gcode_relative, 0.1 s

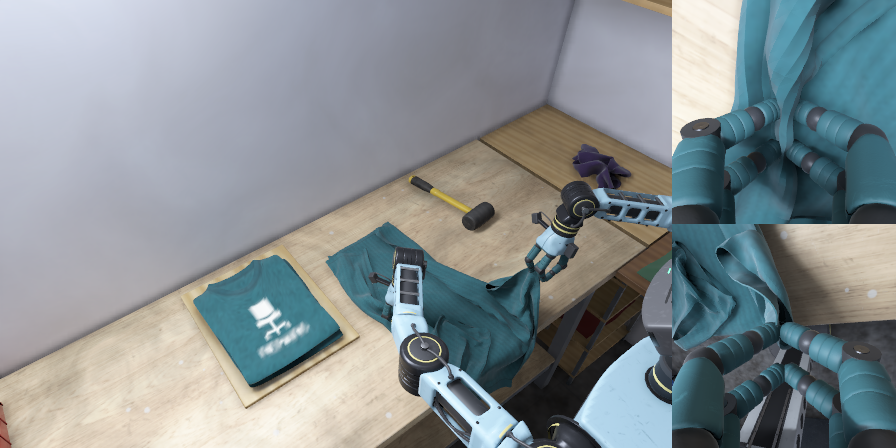R 420 -210 1045, 0 25 -97, -18 -95 -25, 0, tips 18 -9 129, 19 5 128, -19 5 128, -19 -5 128. L 606 90 899, 6 7 -100, 48 -88 -4, 1, tips 19 10 128, 19 -7 127, -19 -8 127, -19 8 127. Base. Camera 1 625 2049, 61 -37 -71, -56 -83 -5

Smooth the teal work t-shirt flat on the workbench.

T2 G91 G1 X0.3 Y-0.8 Z-0.2 A0.0 B0.0 C0.0 S0.0
